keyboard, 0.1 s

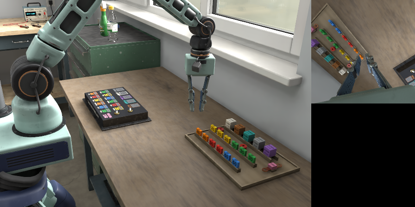R 149 481 1048, 0 100 -2, -100 0 -2, 21. Base. Camera 645, 0 41 91, 100 0 0

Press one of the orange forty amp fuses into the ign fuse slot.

> d5 f11 w10 q4
